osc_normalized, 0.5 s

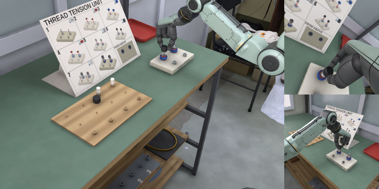R 671 0 91, 1 0 -100, 99 -15 0, 7, tips 12 38 148, 21 76 150, 9 54 76, -13 51 68. Camera 3 1029 721, 48 -64 -59, -77 -63 6

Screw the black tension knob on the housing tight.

[0.001, -0.019, -0.006, -0.004, -0.004, -0.004, 1.00, 0.019, 0.004, -0.003, 0.000, 0.000, 0.000, 0.000, 0.000, 0.000, 0.000, 0.000, 0.000]
